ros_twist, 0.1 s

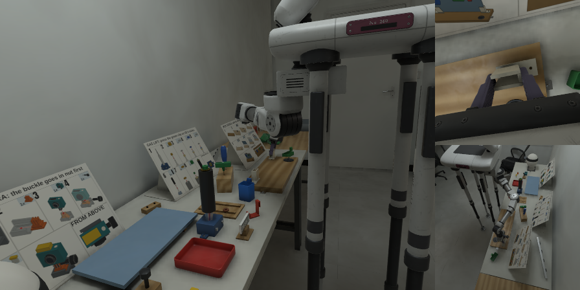R 431 -616 75, 24 0 -97, 0 -100 0, 44. Base. Camera 49 978 517, 41 -88 -23, -91 -41 -7

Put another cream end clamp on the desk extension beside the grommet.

twist: {linear: {x: 0.002, y: 0.002, z: -0.010}, angular: {x: 0.00, y: 0.00, z: 0.00}}
gripper: {position: 0.034}
cmd_vel: {linear: {x: 0.000, y: 0.000}, angular: {z: 0.00}}
